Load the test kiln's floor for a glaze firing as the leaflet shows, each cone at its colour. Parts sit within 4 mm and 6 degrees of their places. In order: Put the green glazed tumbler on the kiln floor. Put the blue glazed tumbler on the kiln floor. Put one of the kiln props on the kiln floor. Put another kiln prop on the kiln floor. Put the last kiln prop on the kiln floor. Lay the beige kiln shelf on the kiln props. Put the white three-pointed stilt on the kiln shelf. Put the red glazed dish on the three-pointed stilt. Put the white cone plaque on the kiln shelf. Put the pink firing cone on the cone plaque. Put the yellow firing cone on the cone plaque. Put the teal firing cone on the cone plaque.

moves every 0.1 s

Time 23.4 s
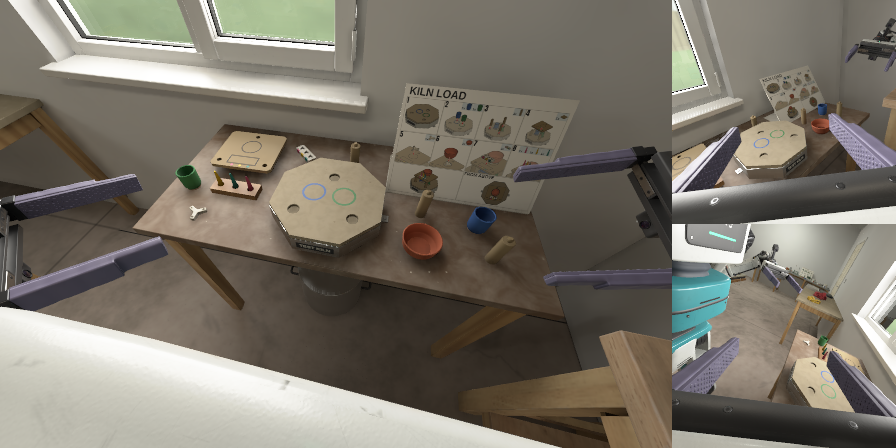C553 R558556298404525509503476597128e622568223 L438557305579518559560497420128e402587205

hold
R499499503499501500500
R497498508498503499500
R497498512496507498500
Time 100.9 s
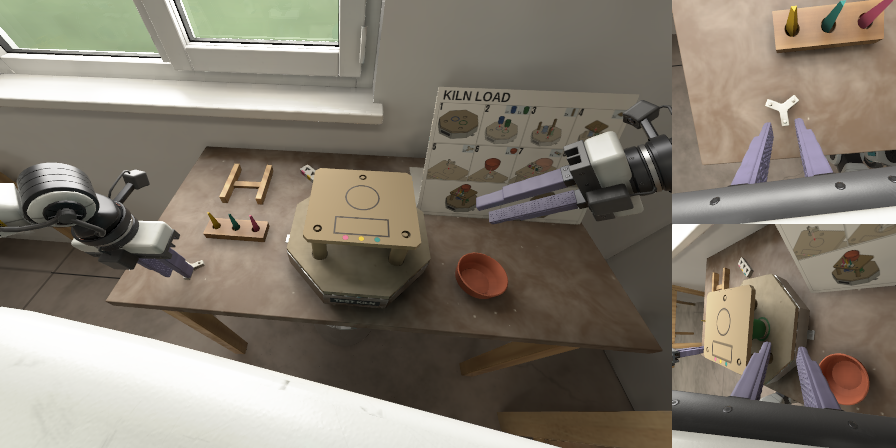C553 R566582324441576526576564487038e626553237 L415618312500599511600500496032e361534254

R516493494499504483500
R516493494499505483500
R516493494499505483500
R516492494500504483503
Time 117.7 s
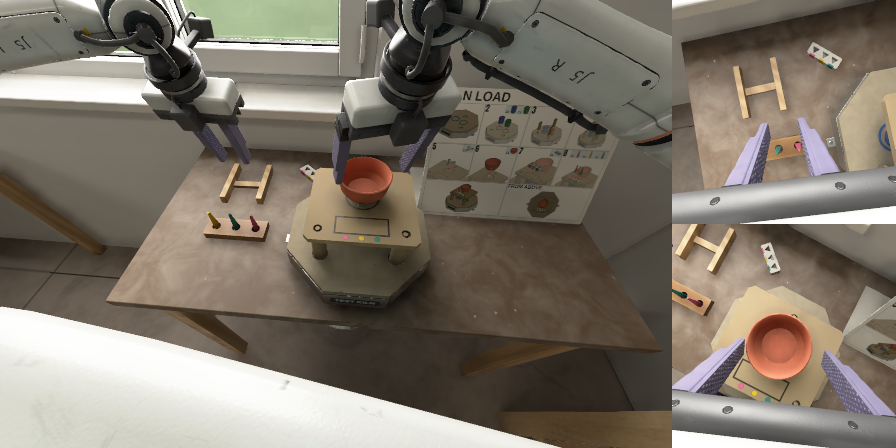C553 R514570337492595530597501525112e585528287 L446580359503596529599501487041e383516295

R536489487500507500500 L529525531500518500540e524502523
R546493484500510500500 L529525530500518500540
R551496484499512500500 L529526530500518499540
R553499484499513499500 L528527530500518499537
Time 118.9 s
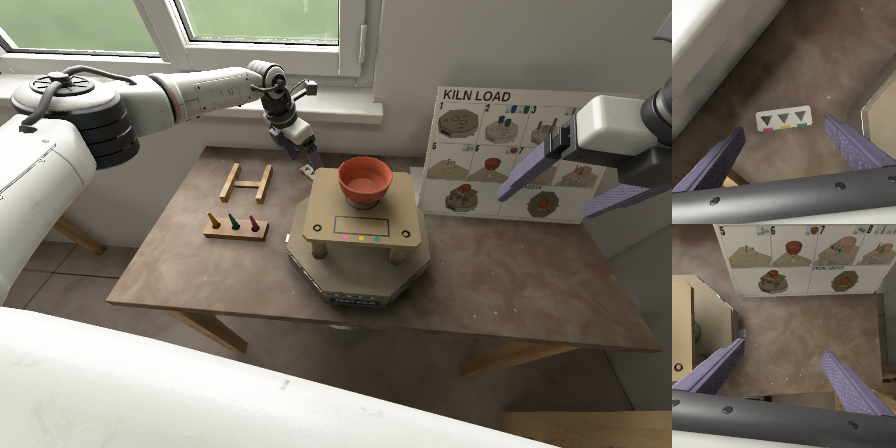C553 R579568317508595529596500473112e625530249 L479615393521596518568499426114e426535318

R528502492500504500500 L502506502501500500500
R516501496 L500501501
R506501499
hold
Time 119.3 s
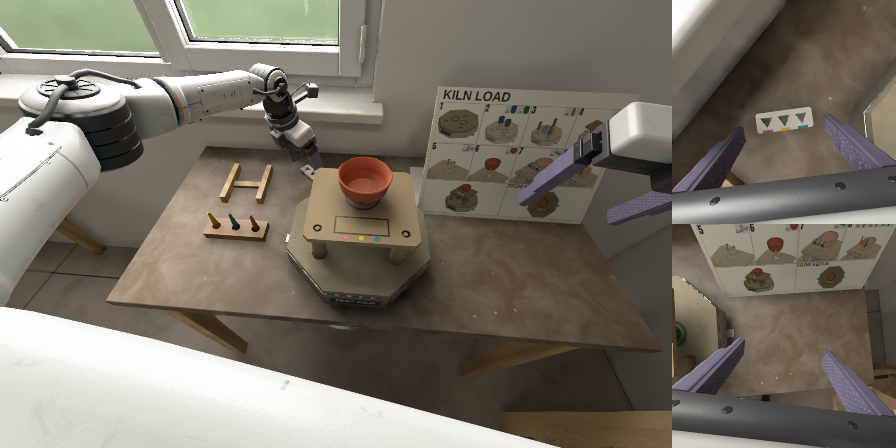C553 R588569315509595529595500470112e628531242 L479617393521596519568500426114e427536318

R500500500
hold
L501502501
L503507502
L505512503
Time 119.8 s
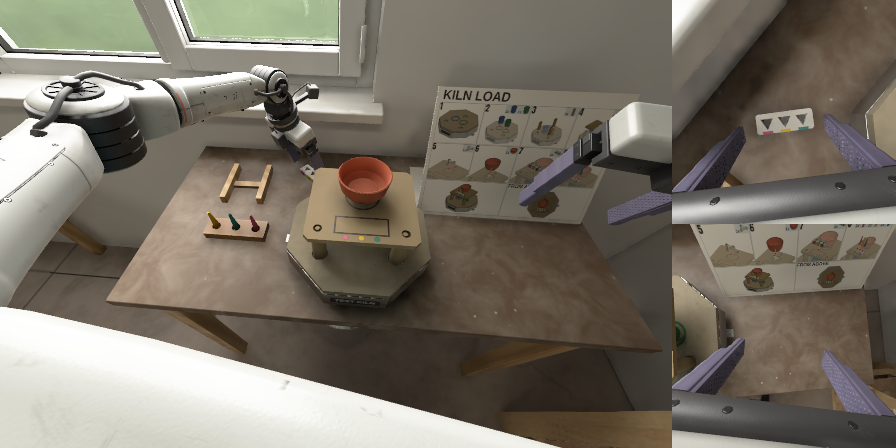C553 R588569315509595529595500470112e628531242 L479617394521596519568500426114e428537318

L505515504
L504515503
L502512502
L501507502
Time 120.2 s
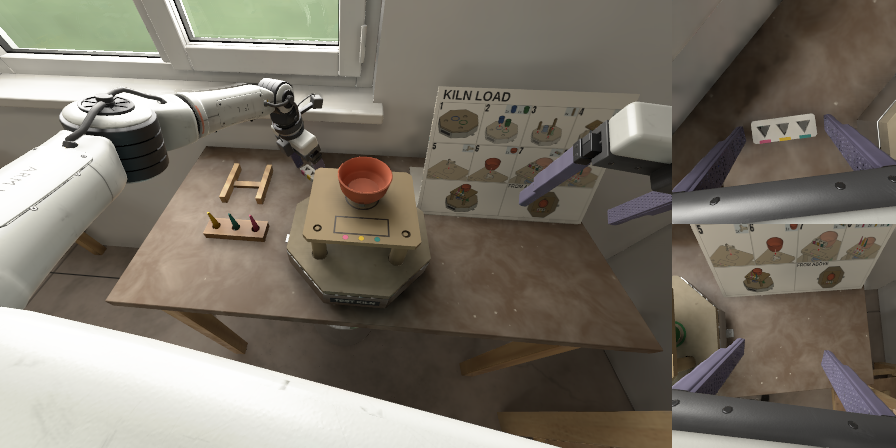C553 R588569315509595529595500470112e628531242 L481624395521596518568500426114e433541318

L501503501
hold
hold
L500500500500500500460
L500500500500500500460
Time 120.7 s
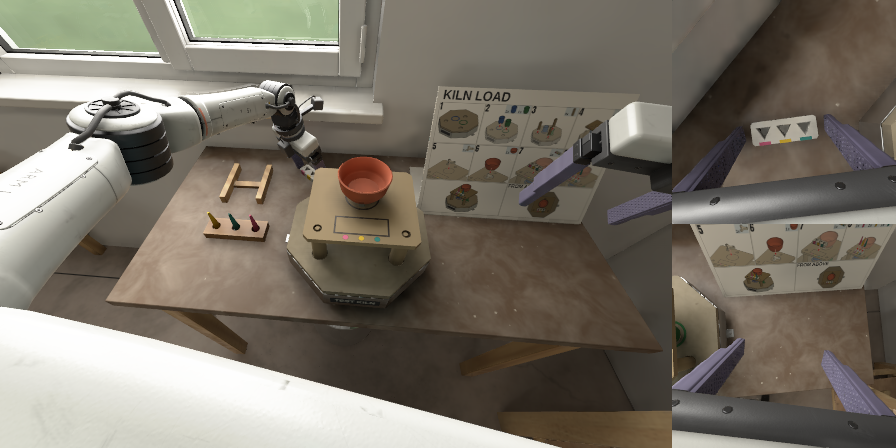C553 R588569315509595529595500470112e628531242 L482625395521596519568500426114e434541318

L500500500500500500460
L500500500500500500460
L500500500500500500490
L500500500500500500490
L500500500500500500490
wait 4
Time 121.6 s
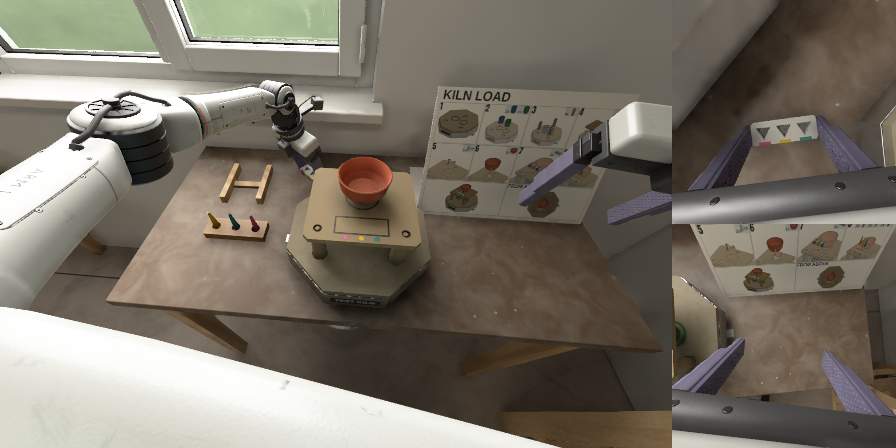C553 R588569315509595529595500470112e628531242 L482625395521596518568500426090e434542318

L500492500
L500483500
L500472499
L501463497
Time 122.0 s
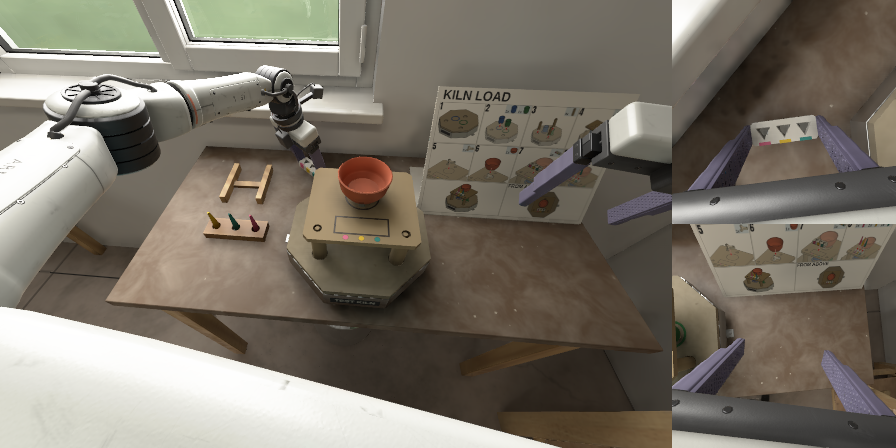C553 R588569315509595529595500470112e628531242 L482616395521596519568500426090e431538318

L502455495
L504450491
L505448486
L506449482500499500500e486467496
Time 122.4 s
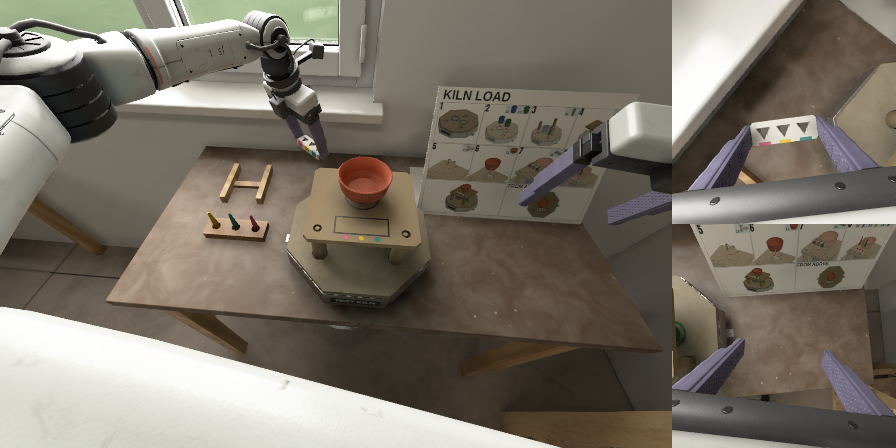C553 R588569315509595529595500470112e628531242 L483593390521596519568500427090e425526318

L509452477499494500500e487469494
L511456472499490500500e489473494
L512461468500488500500e490473493
L513465464499486500500
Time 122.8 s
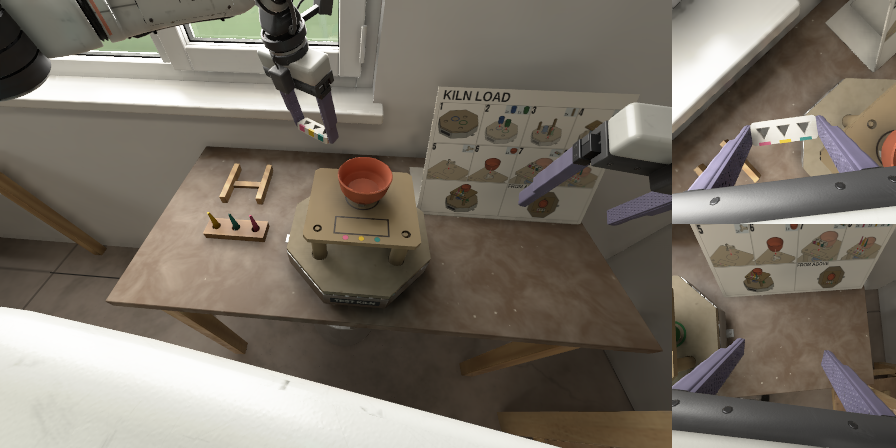C553 R588569315509595529595500470112e628531242 L488575377517596523579500438090e419513315

L515470459499485500500
L517475456499485500500
L518481454499485500500
L519486453499485500500
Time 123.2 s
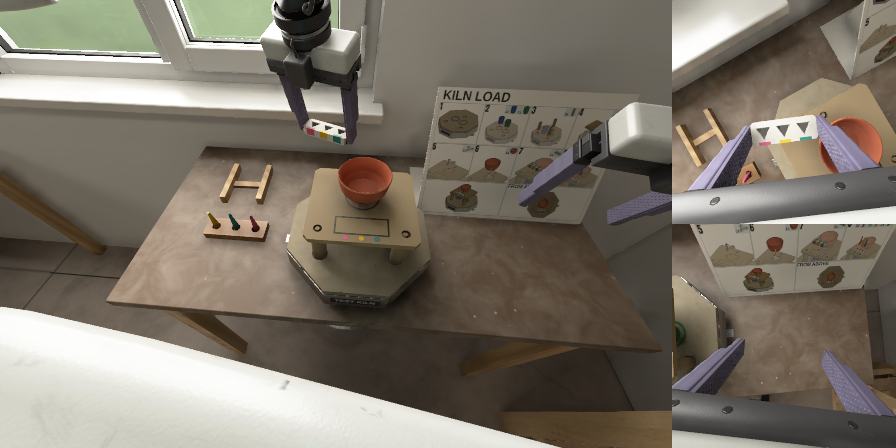C553 R588569315509595529595500470112e628531242 L496564357512596526591500458090e418503312

L519491451499485500500
L519495450499484500500
L519500450499484500500
L519505451499485500500e522484496
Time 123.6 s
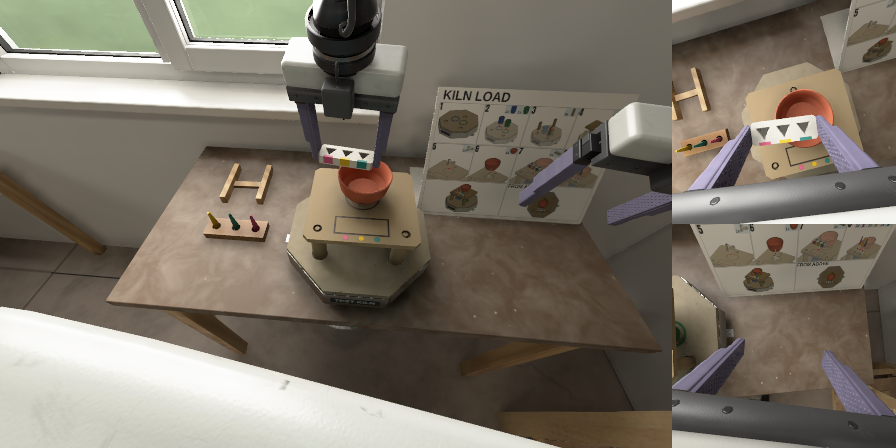C553 R588569315509595529595500470112e628531242 L504563335505596527598500481090e424495310

L517509456500489500500
L514513463500492500500
L510517475499495499500
L505521487
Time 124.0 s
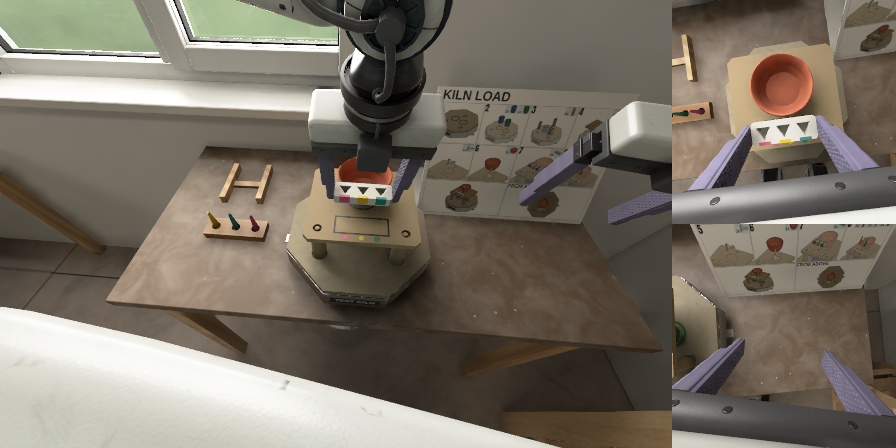C553 R588569315509595529595500470112e628531242 L509568322502596528600500492090e433492310

L502526495
L500529499
L500526501
L500520501
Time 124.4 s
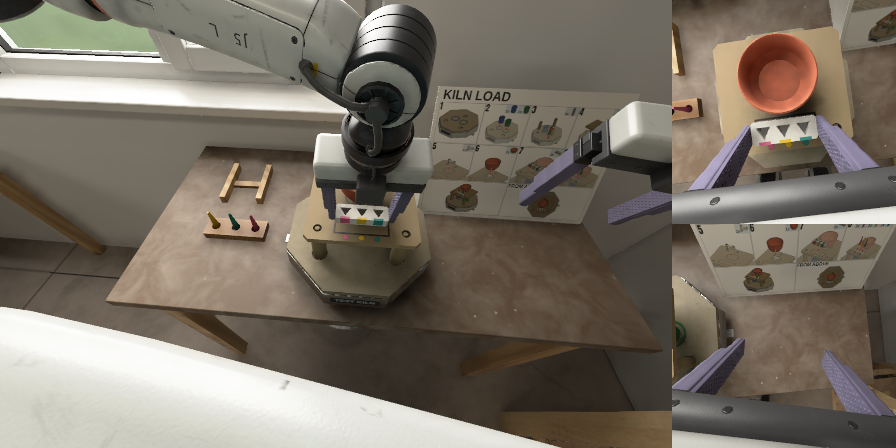C553 R588569315509595529595500470112e628531242 L509581321502596527600500492090e436497312

L500511500
hold
hold
hold
L500503500
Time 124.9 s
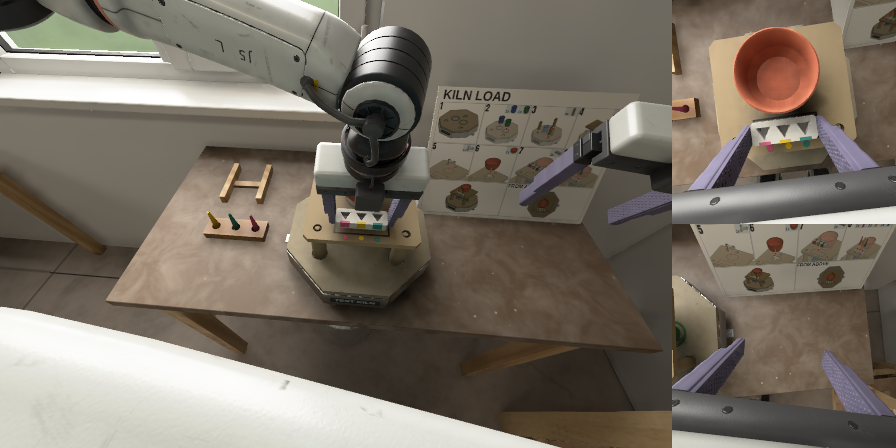C553 R588569315509595529595500470112e628531242 L509583320503596527600500492090e436498313

L500508500
L500509500
L501506500
hold
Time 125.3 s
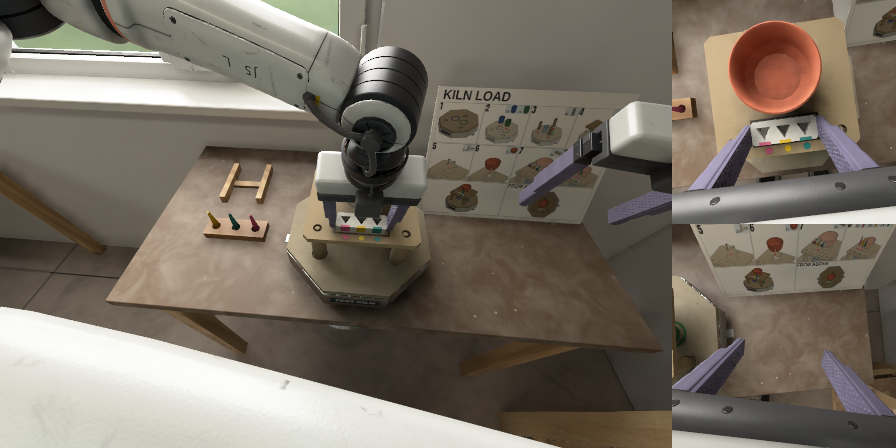C553 R588569315509595529595500470112e628531242 L510586321503596528600500492090e437500313

hold
L500502500500500501512
hold
hold
hold
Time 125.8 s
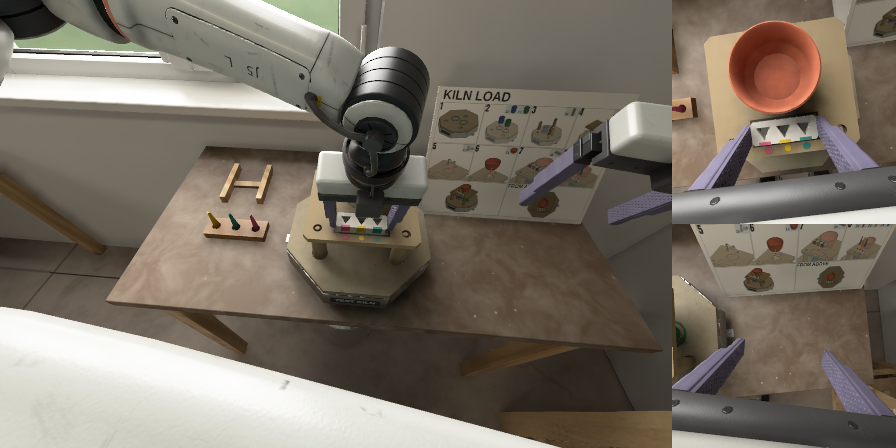C553 R588569315509595529595500470112e628531242 L510586321502596528600500492090e437500313

hold
hold
L500500500
L499496498
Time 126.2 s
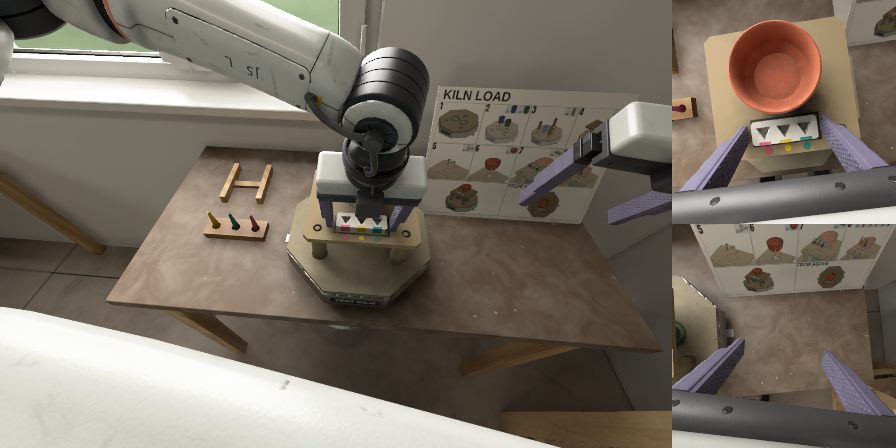C553 R588569315509595529595500470112e628531242 L510586320502596528600500492102e437500313

L499491496
L498484494
L495480492e494486494
L487479492
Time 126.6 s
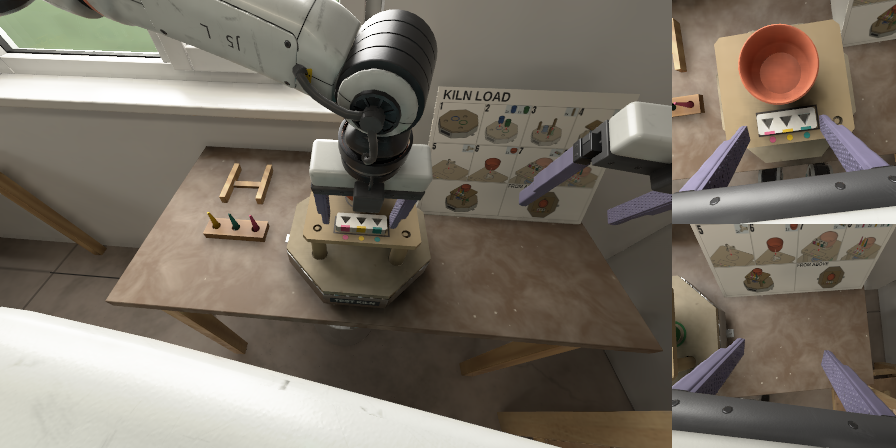C553 R588569315509595529595500470112e628531242 L508580318502596528600500492102e435496312

L477479496500500500486
L464486504
L455494511499498500461
L452502516498494500500
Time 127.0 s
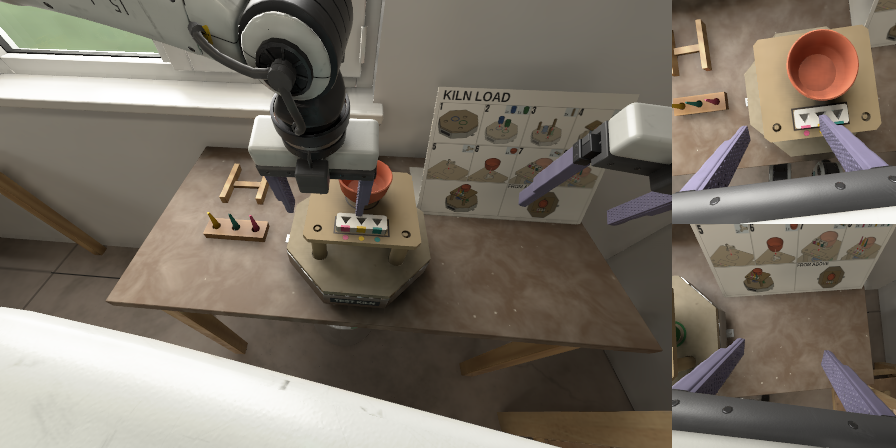C553 R588569315509595529595500470112e628531242 L494574319502596528600500493101e419495308

L452508519497490500460
L454513520496487500460e462514489
L455516521496486500470e465514488
L456519522497485500500e468516488
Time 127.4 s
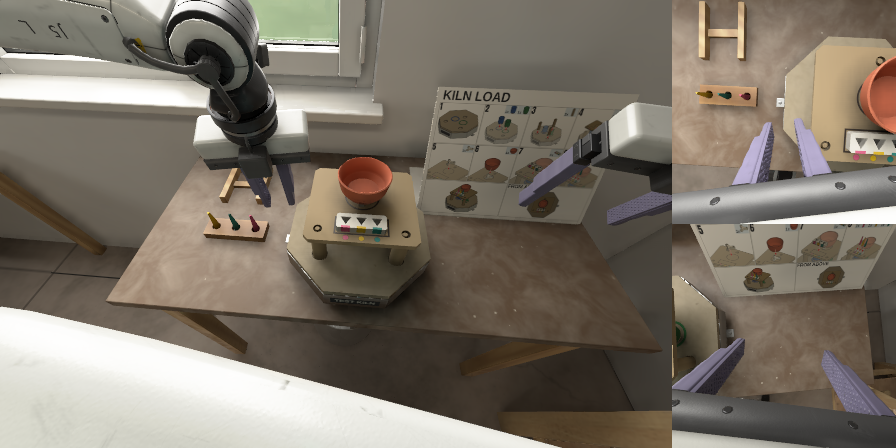C553 R588569315509595529595500470112e628531242 L473579328499598522599499511031e400501303

L458523521497485500500e474519490
L461527521496485500500e479519492
L464530520496486500500e483517493
L470533516497488500500e488517496
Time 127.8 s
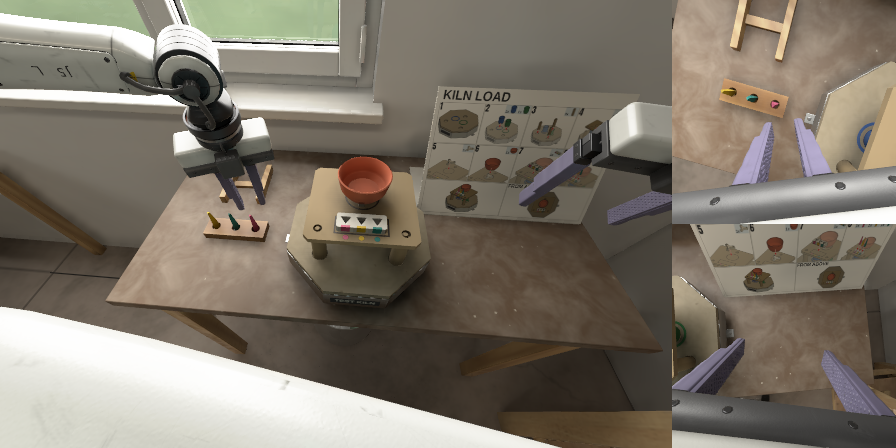C553 R588569315509595529595500470112e628531242 L454592338495599515594499535031e390509299

L478534512498490500500e495514500
L488528508499494500500
L495519505
L499510502
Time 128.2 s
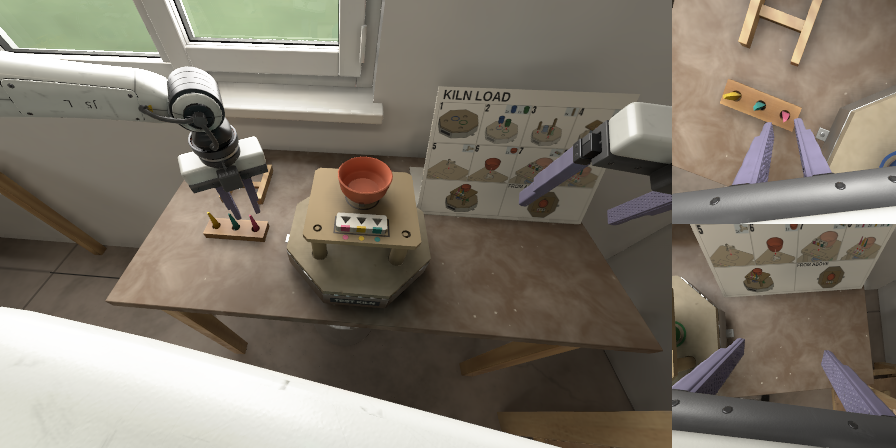C553 R588569315509595529595500470112e628531242 L449603341494599512591500542031e389515300

L500503500
hold
hold
L500505501500498500500
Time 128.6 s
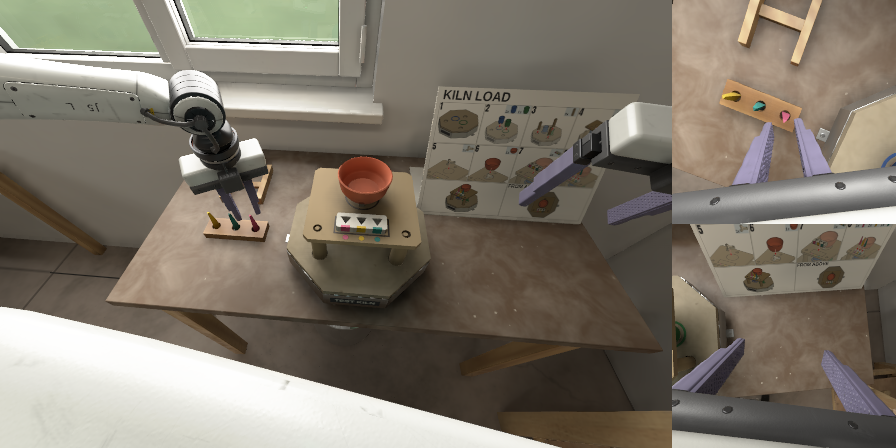C553 R588569315509595529595500470112e628531242 L449604341494599513591500542031e389515300

L500511502
L500515503500498500500
L499516503
L499514502
